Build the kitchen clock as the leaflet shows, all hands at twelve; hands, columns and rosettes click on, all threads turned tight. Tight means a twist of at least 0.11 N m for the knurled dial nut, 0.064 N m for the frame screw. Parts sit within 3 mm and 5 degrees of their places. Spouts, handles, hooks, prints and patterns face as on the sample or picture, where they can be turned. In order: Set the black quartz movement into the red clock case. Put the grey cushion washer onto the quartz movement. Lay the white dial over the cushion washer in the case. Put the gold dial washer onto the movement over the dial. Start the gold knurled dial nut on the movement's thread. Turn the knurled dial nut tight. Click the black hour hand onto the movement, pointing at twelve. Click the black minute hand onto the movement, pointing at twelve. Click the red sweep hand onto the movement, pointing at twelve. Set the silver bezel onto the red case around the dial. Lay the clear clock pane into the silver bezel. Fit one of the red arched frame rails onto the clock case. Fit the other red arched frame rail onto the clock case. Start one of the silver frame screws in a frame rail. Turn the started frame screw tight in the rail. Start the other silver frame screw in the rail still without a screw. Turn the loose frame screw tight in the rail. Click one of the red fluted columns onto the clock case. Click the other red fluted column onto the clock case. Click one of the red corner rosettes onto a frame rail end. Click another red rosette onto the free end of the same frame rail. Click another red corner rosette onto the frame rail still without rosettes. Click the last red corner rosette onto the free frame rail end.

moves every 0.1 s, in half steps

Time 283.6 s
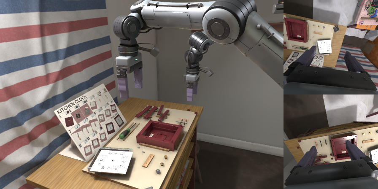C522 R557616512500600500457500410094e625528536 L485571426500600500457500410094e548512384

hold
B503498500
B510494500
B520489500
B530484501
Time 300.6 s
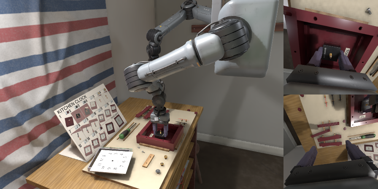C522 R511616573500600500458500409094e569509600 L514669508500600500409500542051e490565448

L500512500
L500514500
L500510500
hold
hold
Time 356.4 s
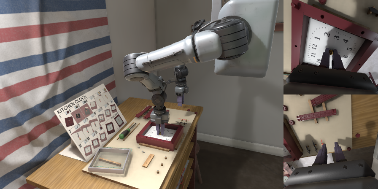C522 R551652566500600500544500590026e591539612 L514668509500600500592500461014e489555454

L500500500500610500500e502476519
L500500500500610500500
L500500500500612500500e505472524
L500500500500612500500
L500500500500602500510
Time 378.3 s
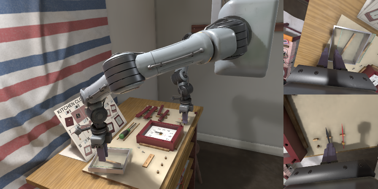C522 R554671540500600500542500591000e571557599 L447652440500600500516500599020e483543389

hold
hold
R500504500500500500524
hold
hold
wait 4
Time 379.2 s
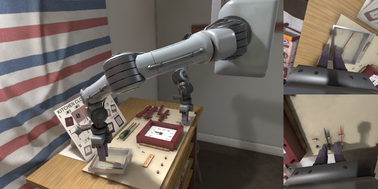C522 R554671541500600500542500591024e572558599 L447652441500600500516500599020e483543390

hold
hold
hold
hold
R500482500
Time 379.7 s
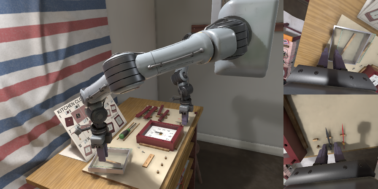C522 R554671540500600500542500591024e571558599 L447651440500600500516500599020e483543389

R500466500
R498476501
hold
hold
hold
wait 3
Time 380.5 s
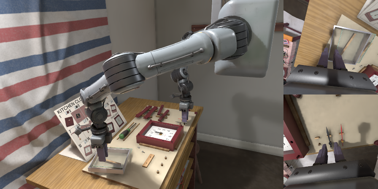C522 R554667540500600500542500591024e572555600 L447652440500600500516500599020e483543389

R500508500500498500500
R500516500
R502520499498496501500
R502520499
R500512500
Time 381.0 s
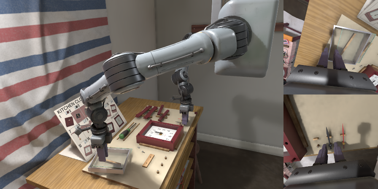C522 R554671540500600500540500592024e572557600 L447652440500600500516500599020e483543389

hold
hold
R500500500499500498476
hold
hold
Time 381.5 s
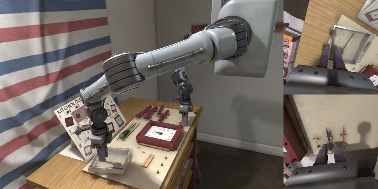C522 R554671540500600499540500592024e572558599 L447651440500600500516500599020e483543389

hold
hold
hold
hold
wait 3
R499482498
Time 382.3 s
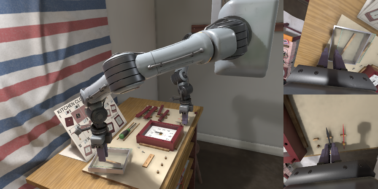C522 R554671540501600499540500592010e572558599 L447652440500600500516500599020e483543389

R496462495e490476502
R477444484
R459434468
R435450446502502499500
R415476429
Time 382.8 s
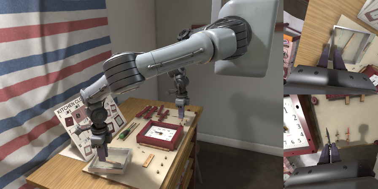C522 R545657533500600500540500592010e563551595 L447652440500600500516500599020e483543390

R402492417500502500500
R400498416e422504413
R408504424500502500500
R419510434
R443526453499502503500
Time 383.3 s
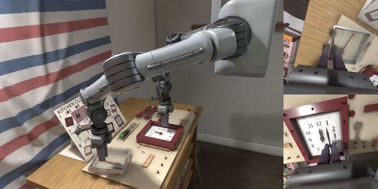C522 R519657512501600500542500591010e543553572 L447651440500600499516501599020e483543390

R468538473
R486528489
R497508497500500500500
hold
hold
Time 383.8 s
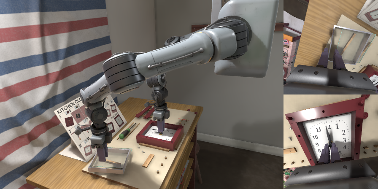C522 R515663508500600500542500591010e541557567 L447651440500600500516500599020e483543390

hold
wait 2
R500504500500502500500
R500506500
R500506500500502500500
R500508500
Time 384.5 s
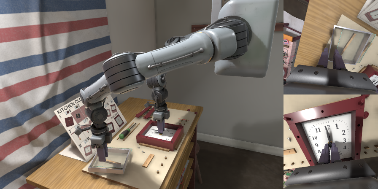C522 R515664508500600500544500590010e542558566 L447652440500600500516500599020e483543389

R500508500
R500508500
hold
hold
R500506500
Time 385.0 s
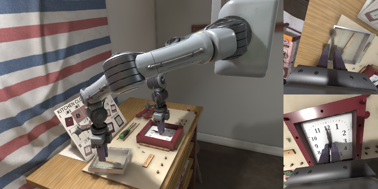C522 R515665508500600500544500590010e542558566 L447651440500600500516500599020e483543389

R500510500
R500514500
R500518500
hold
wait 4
R500508500
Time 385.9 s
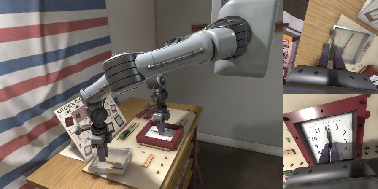C522 R515665508500600500544500590010e542559566 L447652440500600500516500599020e483543390

R500498500
R500496500
hold
hold
hold
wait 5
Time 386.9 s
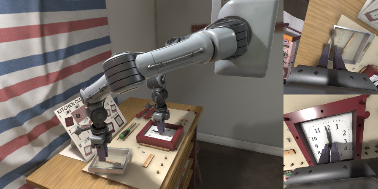C522 R515665508500600500544500590010e542558566 L447651440500600500516500599020e483543389

R500502500
R500504500500500500512
R500504500
hold
hold
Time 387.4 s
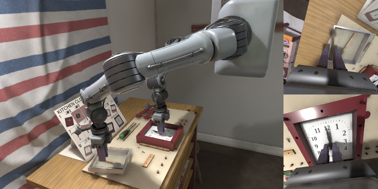C522 R515665508500600500544500590021e542559566 L447651440500600500516500599020e483543389

hold
hold
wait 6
R511476510
R524458524
R546470547
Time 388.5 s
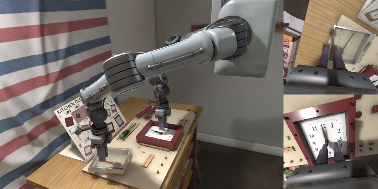C522 R518660512500600500544500590022e543556570 L447651440500600500516500599020e483543389

R567490564e539482570
R585500580500498500500
R592500590
R597500592
R595502591
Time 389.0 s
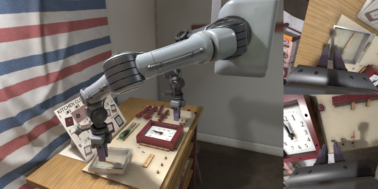C522 R543659535500600500543501590022e561552594 L447651440500600500516500599020e483543389

R587506583e591482568
R575514571500498500500
R552530551
R531542530e553530515
R513528514e533528505
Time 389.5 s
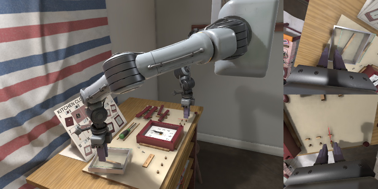C522 R558666550500600500542500591022e582552606 L447651440500600500516500599020e483543389

Re513512500
R498500501
hold
hold
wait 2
R500508500
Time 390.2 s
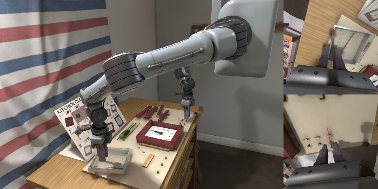C522 R558667550500600500542500591022e584554607 L447652440500600500516500599020e483543389

R500518500502500499500
R500522500
R500518500
R500510500
hold
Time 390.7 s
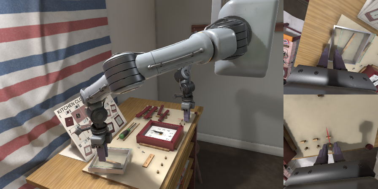C522 R558671550500600500542499591022e583557605 L447652440500600500516501599020e483543389

hold
R500500500500500500478
hold
hold
hold
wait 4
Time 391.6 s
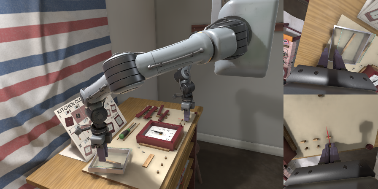C522 R558671550500600500542499591007e583557605 L447652440500600500516500599020e483543389

R500484500
R497466497
R483446486
R468436469
R445448448e427482470
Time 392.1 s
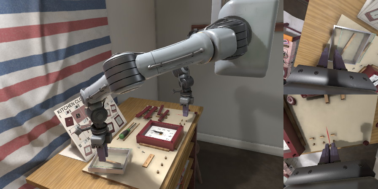C522 R554660546500600500542500591007e580552605 L447652440500600500516500599020e483543389

R429470432e406496449
R417488420e400508432
R410498414e405512423
R406500411
R409502412
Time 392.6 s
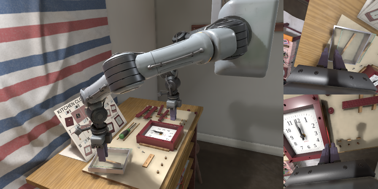C522 R531656524501600501542499591007e554554586 L447652440500600499516501599020e483543390

R417506421
R430514435
R452528454
R471536471
R489524490
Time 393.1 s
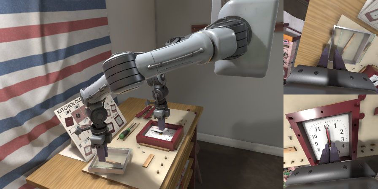C522 R515662508501600501542499591007e542559567 L447651440500600499516501599020e483543390

R497508499
hold
hold
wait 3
R500502500500502500500
R502504499
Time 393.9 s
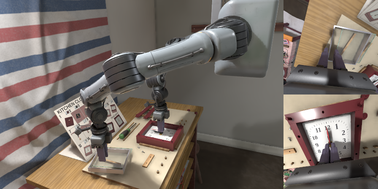C522 R514663508500600500543500590007e543560567 L447652440500600500516500599020e483543389

R502506499500502500500
R500508500
hold
R500502500
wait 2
R500506500
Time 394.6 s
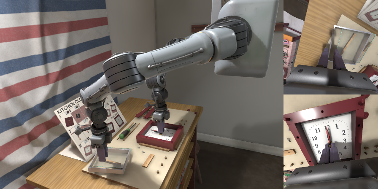C522 R515664508500600500544500590007e543560567 L447652440500600500516500599020e483543389

R500512500
R500514500
R500518500
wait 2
R500518500498500501500
hold
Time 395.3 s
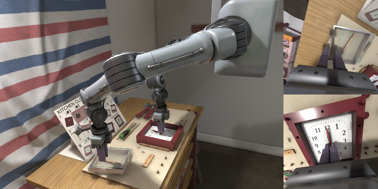C522 R515664508500600500543500590007e543561566 L447652440500600500516500599020e483543390

hold
R500508500
R500498500
R500496500
hold
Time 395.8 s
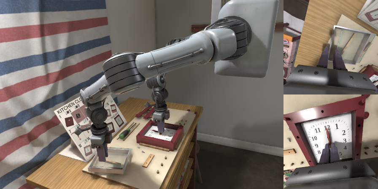C522 R515664508500600500543500590007e543560567 L447652440500600500516500599020e483543389

hold
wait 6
R500502500
R500504500500500500513
R500504500
hold
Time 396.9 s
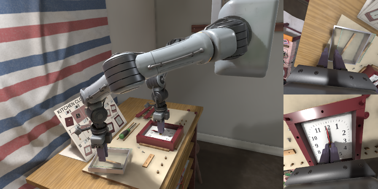C522 R515664508500600500543500590007e543561567 L447651440500600500516500599020e483543389

hold
hold
hold
hold
hold
R499482503500502500500 L500520500
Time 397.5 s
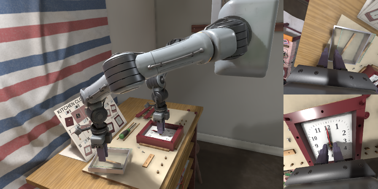C522 R515664508500600500544500590020e543561567 L447652440500600500516500599020e483543389

R499462512500506500500 L500540500
R498448534500518500500e505466535 L501546502
R498442558500534500522 L500542500
R495460586500550500500 L498526501
R495484608499564498500
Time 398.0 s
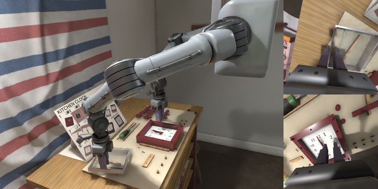C522 R514652524500600500570500572020e547553579 L447662440500600499516501599020e483549393

R494496622499570498500
R496500625502572499500
R494502626502574499500
R493502624500574500500
R493500624500574500500e552490542
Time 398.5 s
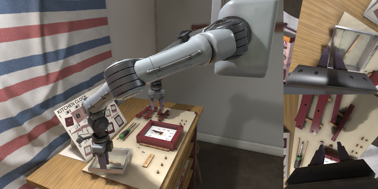C522 R512652559500600500600500509042e565552597 L447662440500600500516500599020e483549393

R495500623500572500500e547486536
R495500613502564499500
R497500594502554499500
R498500563500538500500
R498500538500522500500
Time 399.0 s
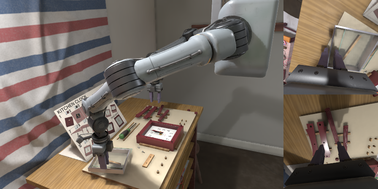C522 R511652584501600500591499459042e574551603 L447662440500600500516500599020e483548393

R499502518501510502500
hold
R500500500500500500500
hold
hold
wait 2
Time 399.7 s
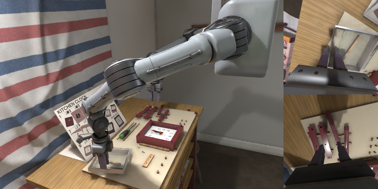C522 R511652585500600500590500456042e575551603 L447662440500600500516501599020e483548393

L500508500
L500518500
L501522497502500499500
L501520497
L501512497
